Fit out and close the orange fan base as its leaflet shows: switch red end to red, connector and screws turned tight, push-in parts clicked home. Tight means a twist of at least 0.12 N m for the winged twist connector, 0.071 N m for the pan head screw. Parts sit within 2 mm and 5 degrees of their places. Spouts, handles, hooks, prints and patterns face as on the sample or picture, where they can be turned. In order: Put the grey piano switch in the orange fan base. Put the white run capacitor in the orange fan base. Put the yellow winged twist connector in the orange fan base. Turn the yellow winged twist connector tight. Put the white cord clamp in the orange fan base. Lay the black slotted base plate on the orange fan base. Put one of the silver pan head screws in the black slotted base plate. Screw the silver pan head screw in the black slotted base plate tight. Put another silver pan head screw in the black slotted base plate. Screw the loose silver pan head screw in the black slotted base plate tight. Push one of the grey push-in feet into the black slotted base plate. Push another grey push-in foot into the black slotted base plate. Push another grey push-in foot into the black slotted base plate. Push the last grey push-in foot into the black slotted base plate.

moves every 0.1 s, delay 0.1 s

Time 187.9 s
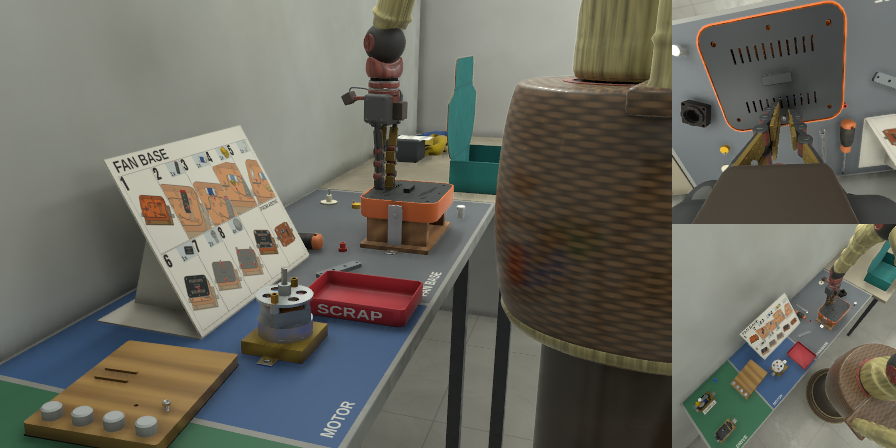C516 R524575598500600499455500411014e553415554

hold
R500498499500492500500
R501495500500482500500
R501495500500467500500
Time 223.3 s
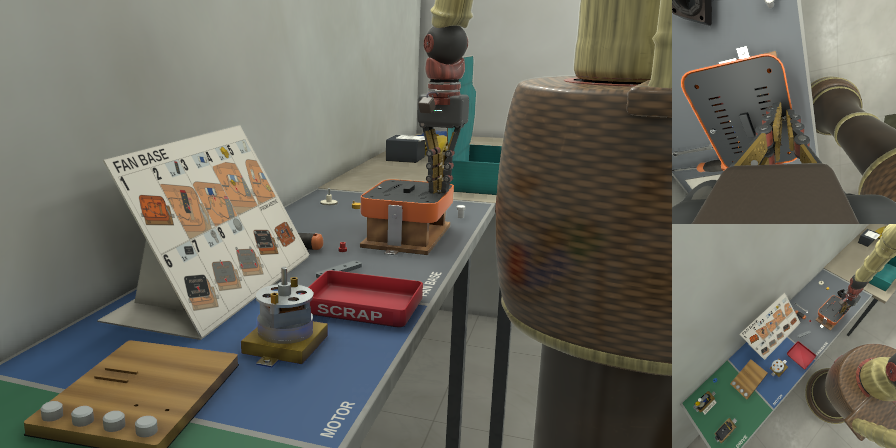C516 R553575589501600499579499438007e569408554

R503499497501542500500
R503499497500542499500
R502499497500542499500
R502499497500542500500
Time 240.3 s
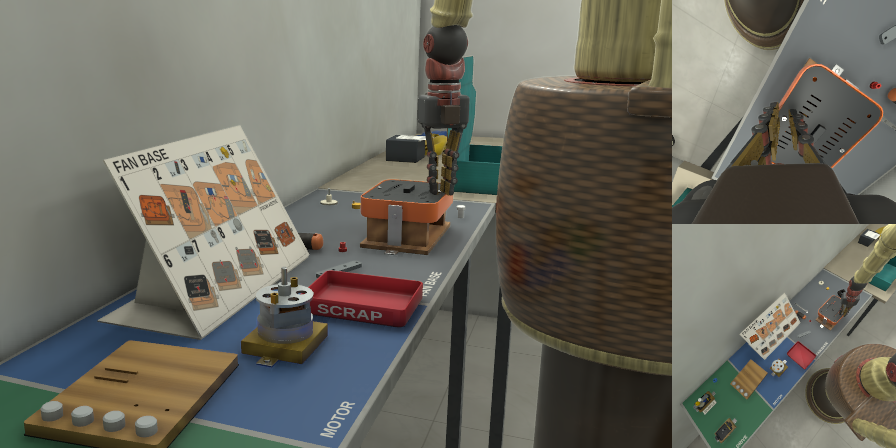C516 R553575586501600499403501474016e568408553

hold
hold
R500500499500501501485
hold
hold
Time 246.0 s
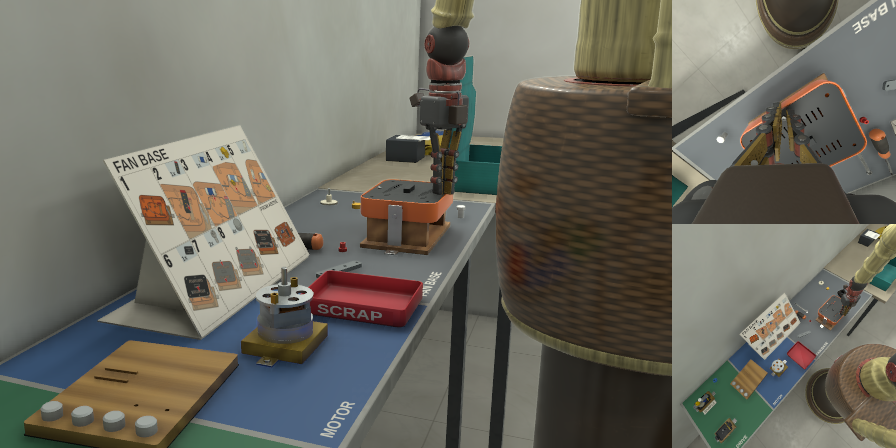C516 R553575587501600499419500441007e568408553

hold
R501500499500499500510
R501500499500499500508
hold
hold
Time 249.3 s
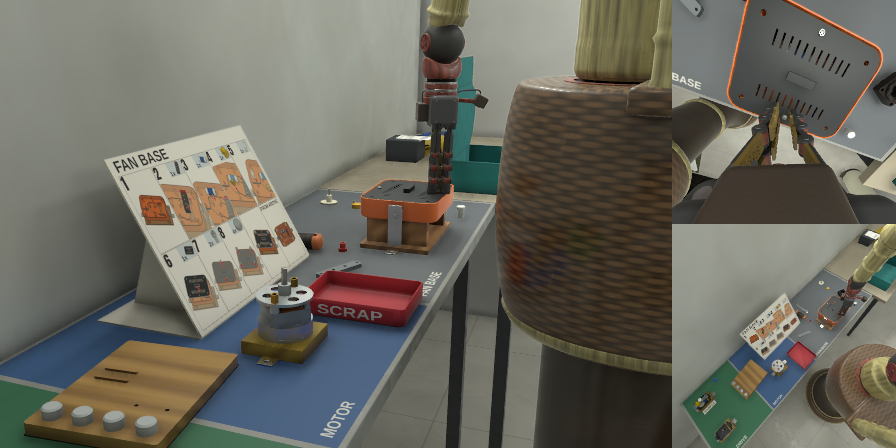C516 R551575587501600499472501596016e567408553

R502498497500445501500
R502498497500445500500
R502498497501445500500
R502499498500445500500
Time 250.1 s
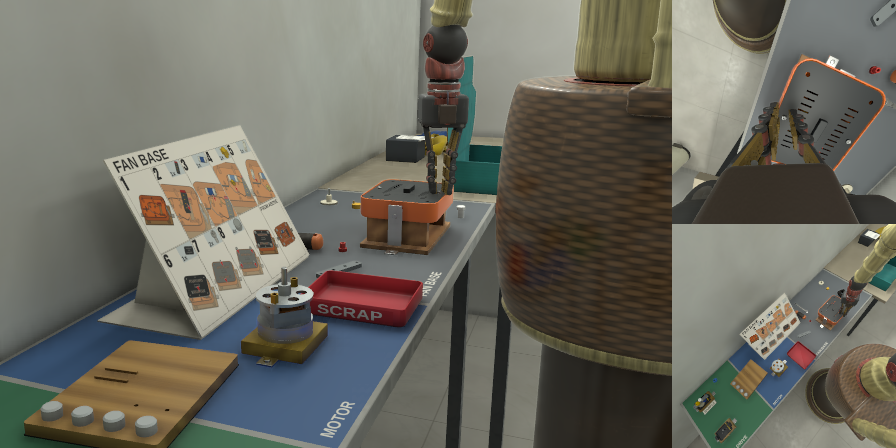C516 R553575587501600499401501486016e568407553

R500500499
hold
hold
R500500499500500501485
hold
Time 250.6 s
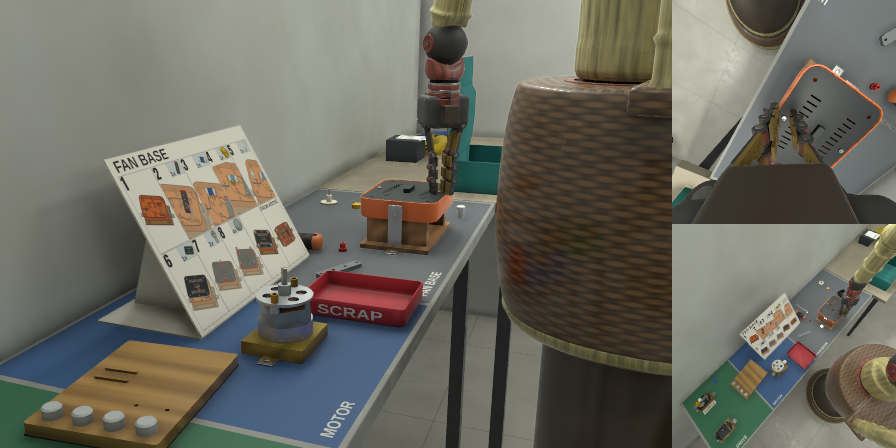C516 R553575587501600499403501474016e568408553

hold
hold
hold
hold
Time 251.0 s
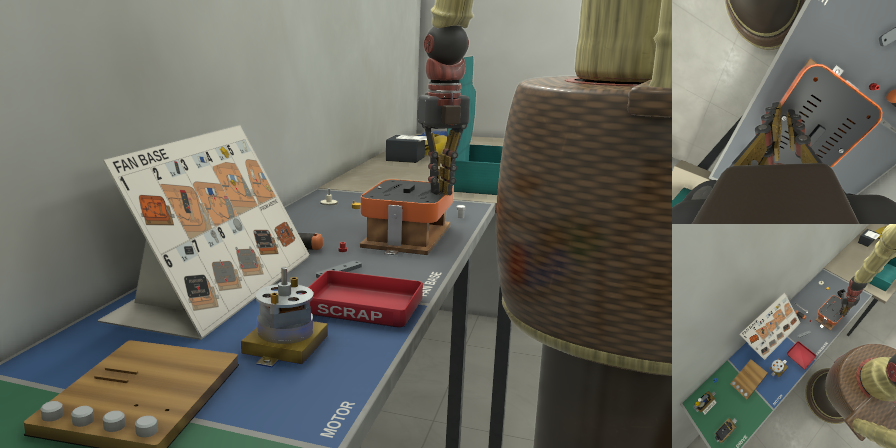C516 R553575587500600499403500474008e568408553

hold
hold
R500499498500506500500
R499499498500516500500
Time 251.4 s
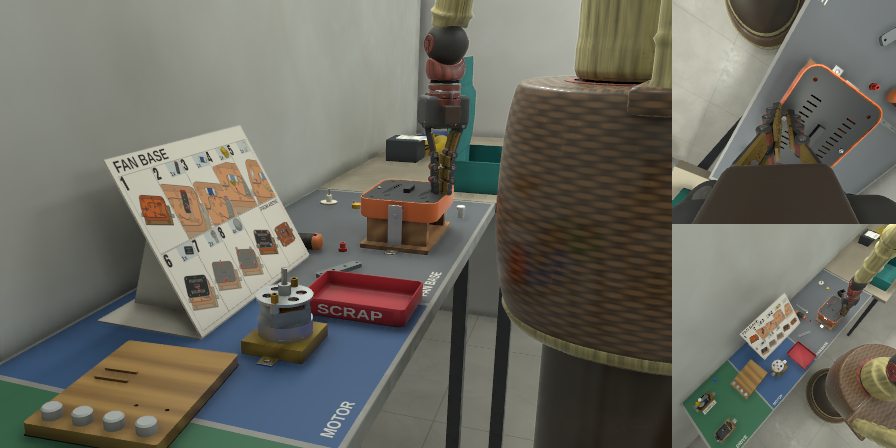C516 R553575587500600499403500475007e568408553

R499499498500526500500
R498499499500534500500
R498499499500540500500
R498499499500541500500
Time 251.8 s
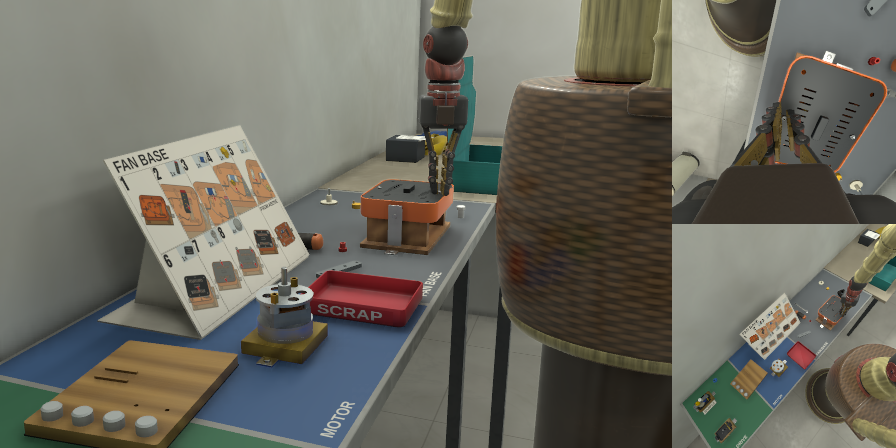C516 R552575587501600499401501515007e568408553

R498499500500542500500
R498499500500542500500
R498499500501541500500
R498499501501541500500
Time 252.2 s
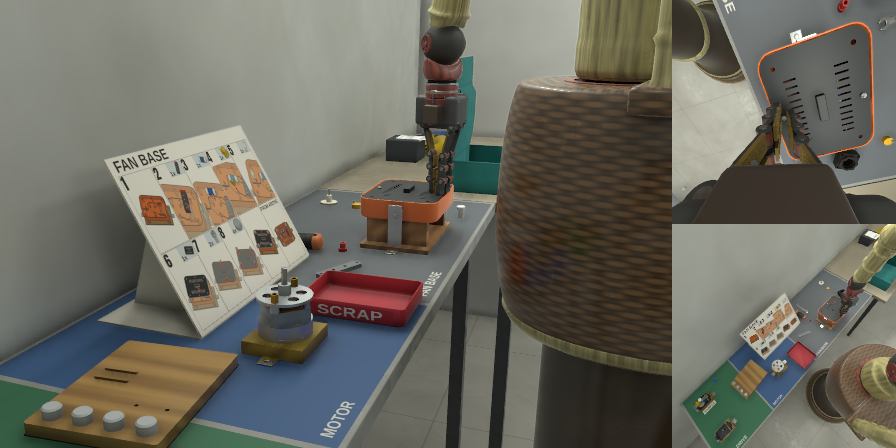C516 R552575587501600499427501569007e567408553

R499499501500542500500
R499499501500542501500
R499499501500541501500
R500499501501541500500
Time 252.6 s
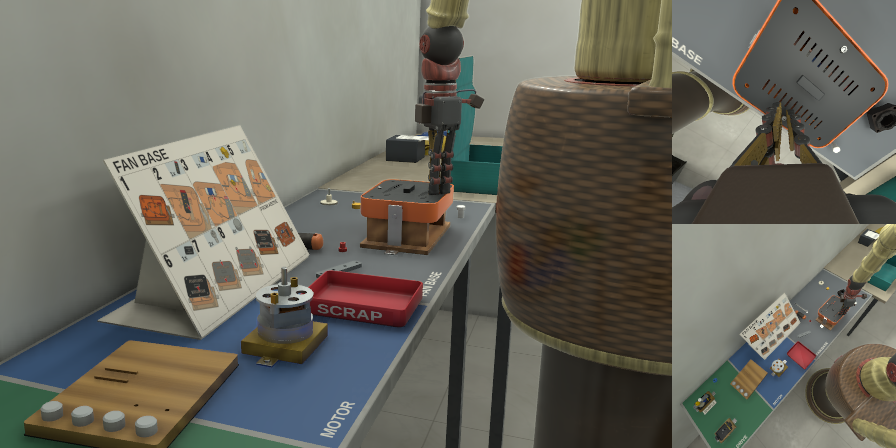C516 R551575588501600499479501598007e567408553

R500499502501542500500
R500499502501542500500
R501499502501542501500
R501499502501541501500
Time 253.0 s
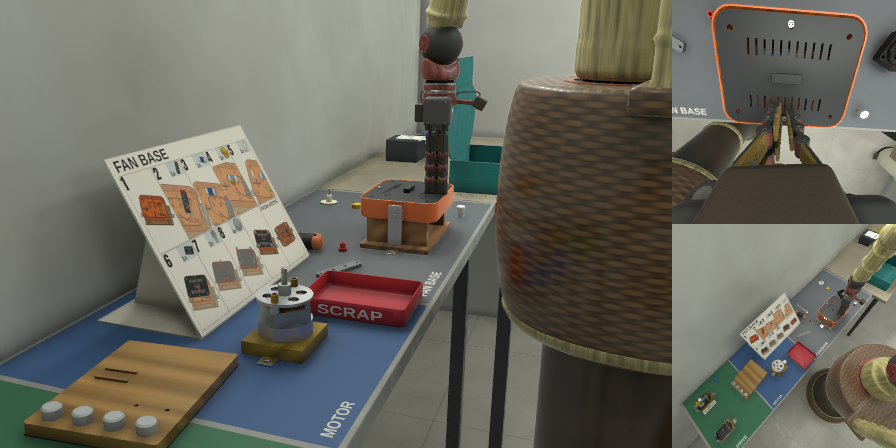C516 R551575588501600499538501593007e567409554

R501499501501538500500
R501499501501532500500
R501499501501522500500
hold
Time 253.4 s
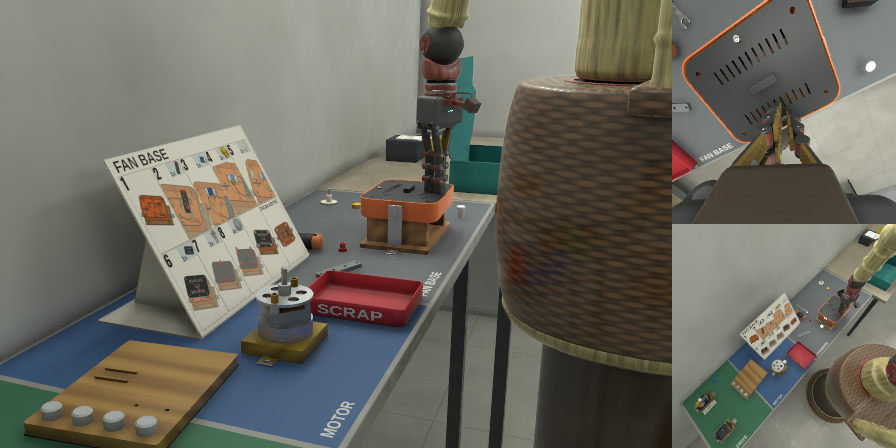C516 R552575589501600499578500563007e568409554

hold
hold
R500499500501500501510
R500499500501500501508
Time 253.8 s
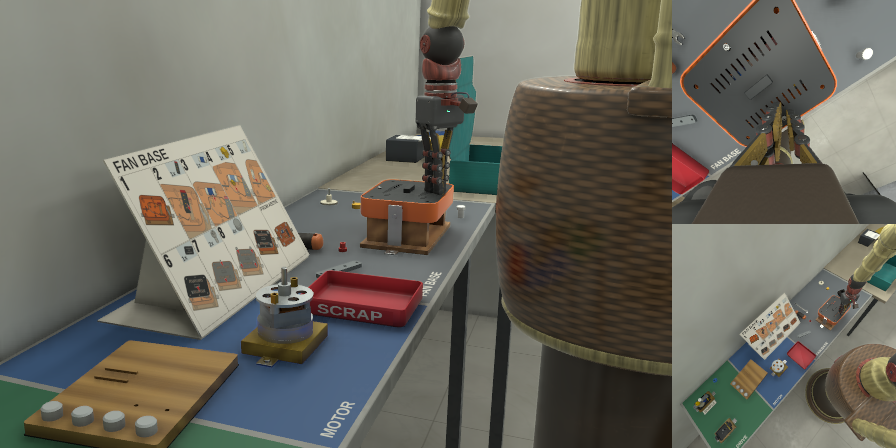C516 R552575589501600499581500559007e568409554

hold
hold
hold
hold
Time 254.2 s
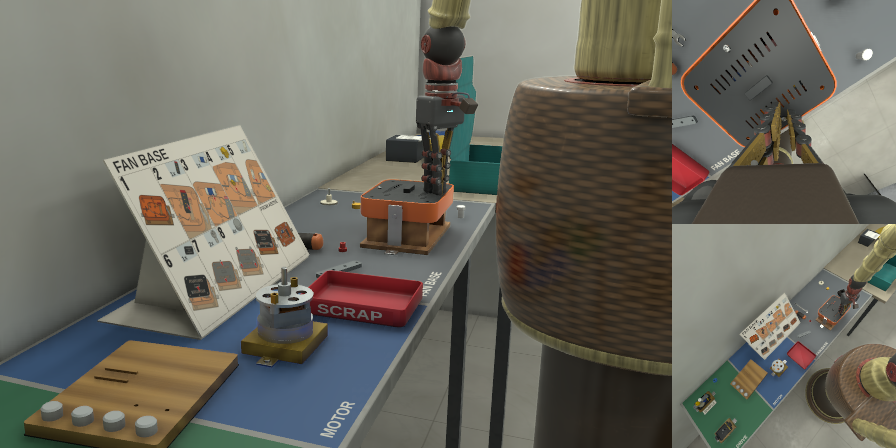C516 R552575589500600499581500559015e568409554

hold
hold
R501498498500496500500
R500497498500488500500
R500496498500476500500
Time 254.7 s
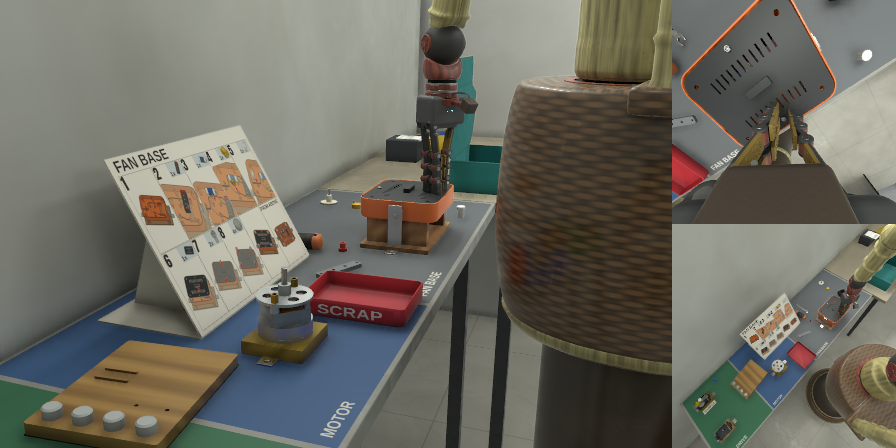C516 R552575589500600499578500562016e568408554

R499496498500463500500
R499497497500454500500
R500498497500452500500
R500499497500452500500
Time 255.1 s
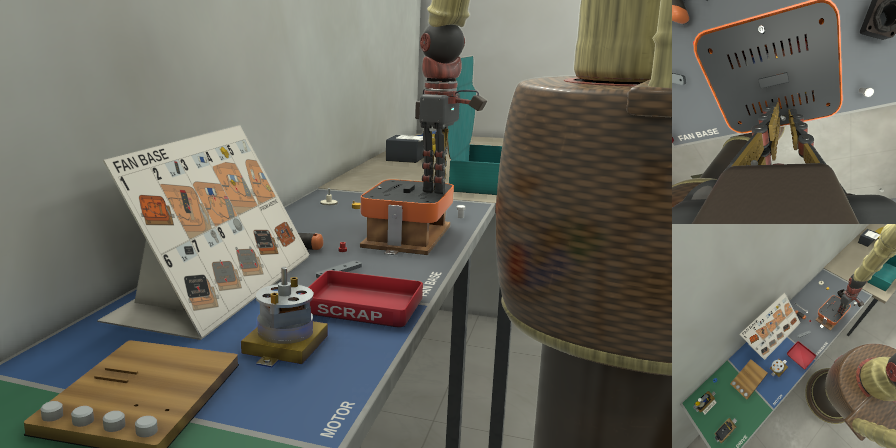C516 R551575589500600499534501594016e568408553

R500499497500452500500
R501498497500451500500
R501498497500451500500
R501498497500452500500
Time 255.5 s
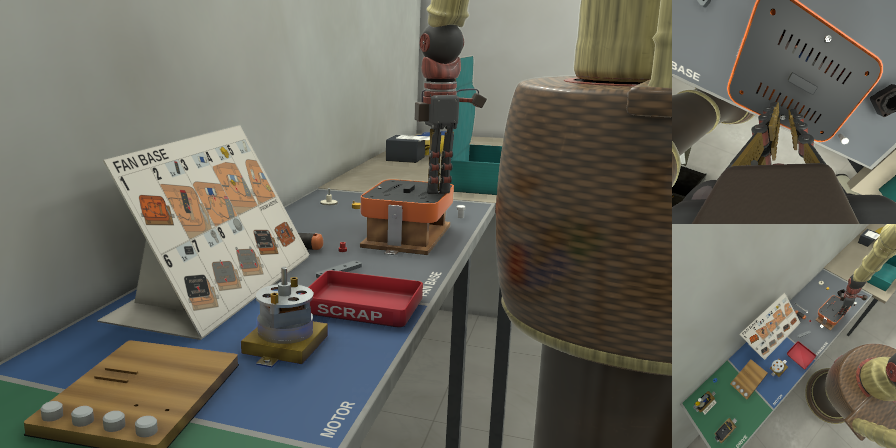C516 R551575588501600499464501593016e568408553

R502499497500452500500
R502498497500452501500
R502498497500452501500
R502498498500452500500
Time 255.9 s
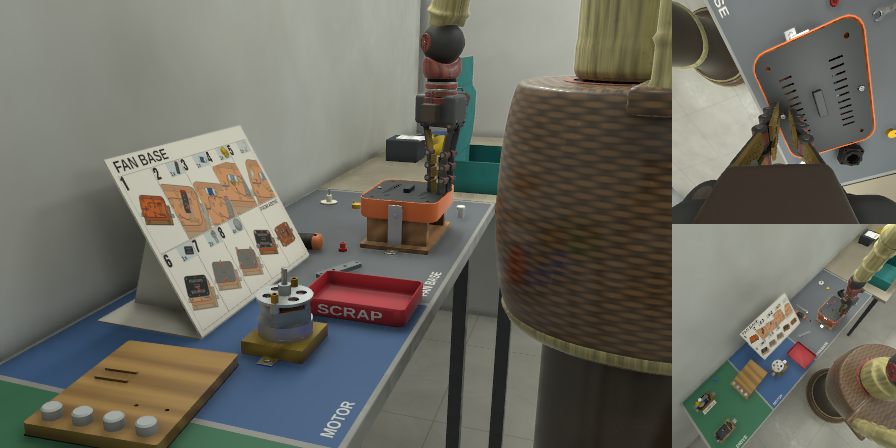C516 R552575587500600499412501548016e568408553

R502499499501451500500
R502499498500458500500
R502500495500469500500
R501500495500481500500
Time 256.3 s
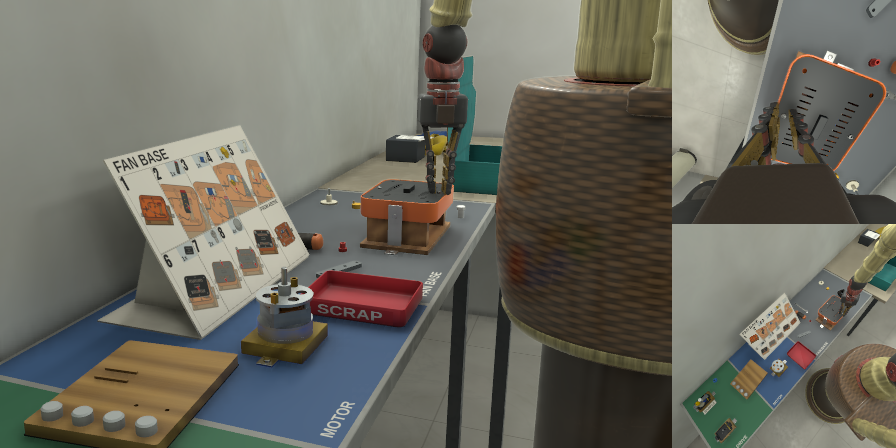C516 R553575587501600499401501486016e568408553

hold
hold
hold
R500500499500500500485
hold
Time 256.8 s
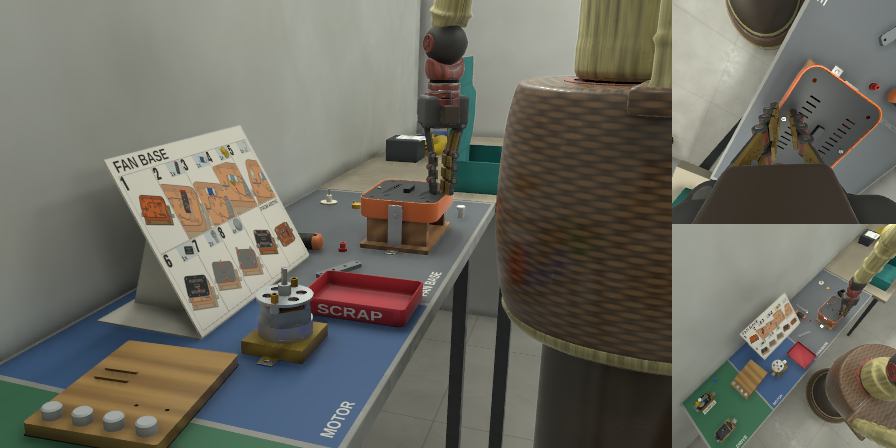C516 R553575586501600499403501475016e568408553

hold
hold
R500499499
hold
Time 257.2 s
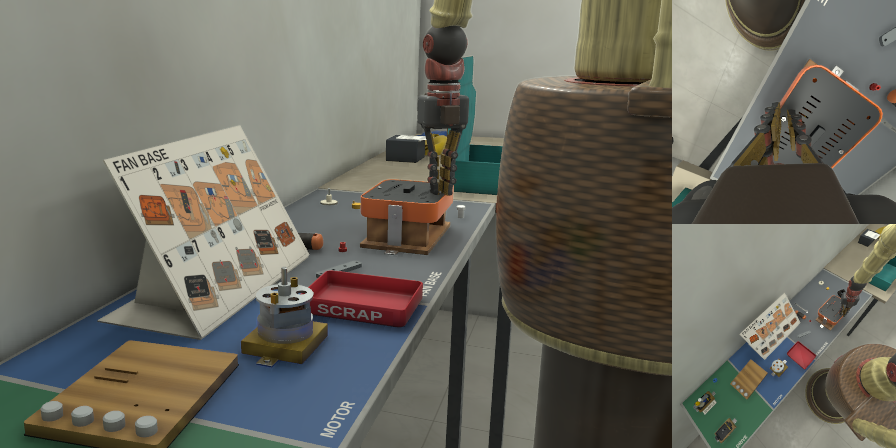C516 R553575586501600499403501475009e568408553

hold
hold
R500499499500505501500
R499499499500514501500
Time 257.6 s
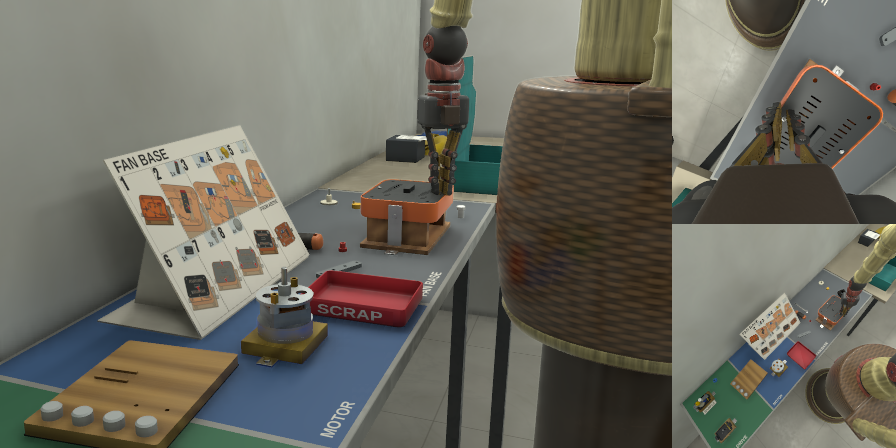C516 R553575586501600499403501475008e568408553

R498499499501523500500
R498499499501531500500
R497499499500536501500
R497499499500538501500
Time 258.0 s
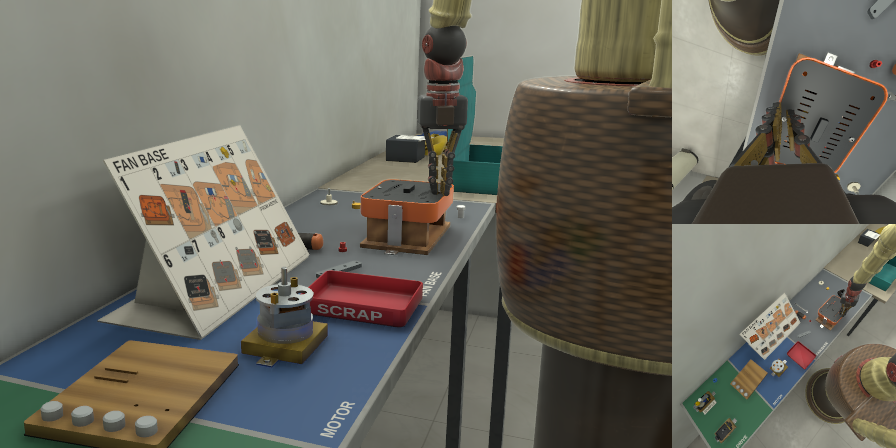C516 R552575586501600499401501511008e568408553

R498499500500538500500
R498499500500538500500
R498499500501538500500
R498499501501538501500
